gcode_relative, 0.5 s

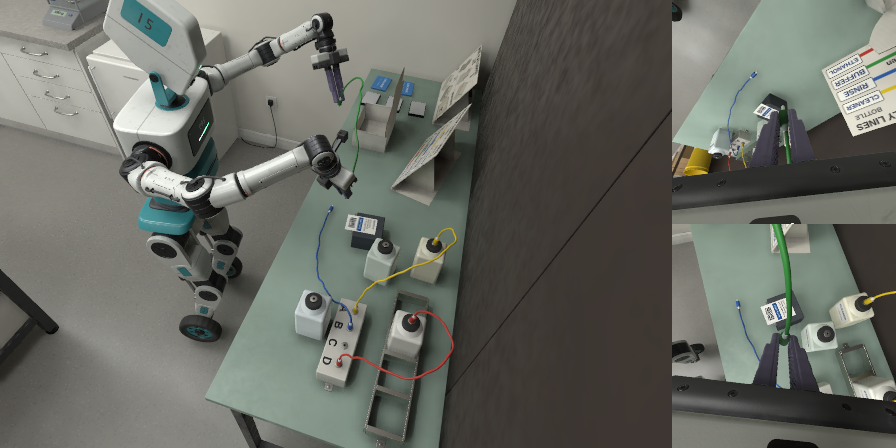R 637 -183 373, 26 39 -88, 82 -57 -1, 14. L 566 281 393, 32 -39 -86, 77 64 0, 14. Base. Camera 665 -1038 1217, -4 65 -76, 99 11 5

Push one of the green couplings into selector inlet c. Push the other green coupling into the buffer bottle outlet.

T1 G91 G1 X7.0 Y1.5 Z7.0 A1.1 B-0.8 C-0.6 S0.1
T2 G91 G1 X4.0 Y5.5 Z-9.2 A0.0 B0.0 C0.0 S0.0
